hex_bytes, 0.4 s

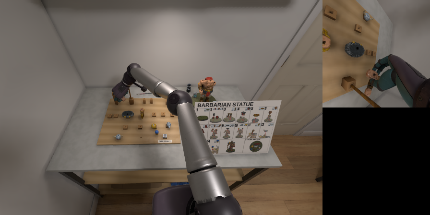R -255 650 663, -26 84 48, -62 23 -75, 19, tips 15 28 124, 24 64 126, 5 61 125, -10 43 56, -22 42 51. Base. Camera 759, 0 75 66, 100 0 0

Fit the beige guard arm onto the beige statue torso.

7F9894645800800800F36800800800800800800800800800800800800800800800800800800
